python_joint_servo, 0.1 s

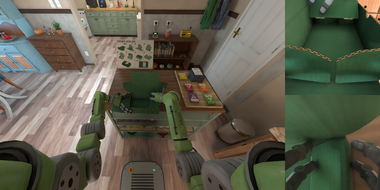R joints -6 -35 84 58 31 -78 124, 596 -110 964, 64 21 -74, -2 -96 -29, 56, tips 18 -36 147, 18 36 147, -18 36 147, -18 -34 146. L joints 15 17 36 30 116 -129 34, 560 86 929, -2 -95 -31, -100 3 0, 126, tips 19 81 140, 18 -79 141, -18 -79 141, -18 82 140. Torso joints 734. Base. Head 0 50. Camera 110 1 1576, 64 0 -77, 0 -100 0
right.servo_j([-0.098, -0.612, 1.458, 1.020, 0.540, -1.354, 2.167])
right.gripper.move(0.056)
right.move_thumb(0.018, -0.036, 0.147)
right.move_index(0.018, 0.036, 0.147)
right.move_middle(-0.018, 0.036, 0.147)
right.move_ring(-0.018, -0.034, 0.146)
left.servo_j([0.255, 0.289, 0.623, 0.527, 2.020, -2.248, 0.587])
left.gripper.move(0.126)
left.move_thumb(0.019, 0.081, 0.140)
left.move_index(0.018, -0.079, 0.141)
left.move_middle(-0.018, -0.079, 0.141)
left.move_ring(-0.018, 0.082, 0.140)
torso.move(0.734)
base.move(0.000, 0.000, 0.000)
head.move(0.001, 0.874)

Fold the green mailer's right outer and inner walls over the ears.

right.servo_j([-0.119, -0.611, 1.452, 1.017, 0.490, -1.355, 2.176])
right.gripper.move(0.047)
right.move_thumb(0.018, -0.031, 0.146)
right.move_index(0.018, 0.031, 0.147)
right.move_middle(-0.018, 0.031, 0.146)
right.move_ring(-0.018, -0.034, 0.147)
left.servo_j([0.253, 0.290, 0.623, 0.528, 2.017, -2.249, 0.585])
left.move_thumb(0.019, 0.072, 0.144)
left.move_index(0.018, -0.059, 0.147)
left.move_middle(-0.018, -0.058, 0.148)
left.move_ring(-0.018, 0.057, 0.148)
head.move(0.003, 0.874)
